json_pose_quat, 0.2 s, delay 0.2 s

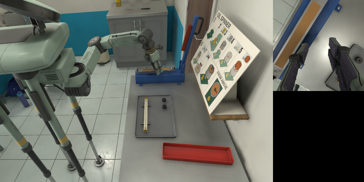R 673 215 129, 26 9 -96, 48 -88 5, 44. Base. Camera 554 -779 778, -2 77 -63, 100 -4 -8
{"arm": {"position": [0.673, 0.215, 0.129], "rotation": [0.011, -0.959, -0.246, -0.138], "gripper": 0.044}, "base": [0.000, 0.000, 0.000]}

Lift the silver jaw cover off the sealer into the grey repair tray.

{"arm": {"position": [0.669, 0.247, 0.133], "rotation": [0.001, -0.985, -0.089, -0.151]}}
